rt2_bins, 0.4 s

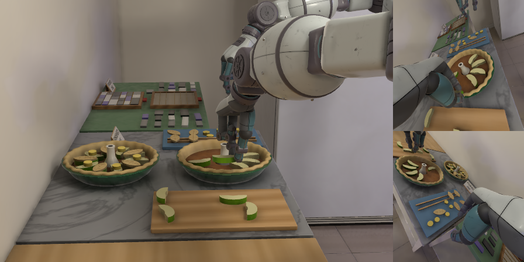R 594 -529 144, 0 0 -100, 87 49 0, 27, tips 21 25 153, 22 91 155, 9 55 93. L 663 -56 96, 0 1 -100, -40 92 1, 1, tips 21 -43 153, 24 -73 156, 8 -54 85. Camera 825 1078 513, -6 -95 -30, -100 6 0

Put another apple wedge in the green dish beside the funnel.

0 128 128 128 128 128 128 197 128 128 128 128 128 128 128 128 128 145 59 141 127 129 25 255 129 126 127 129 130 127 128 128 126
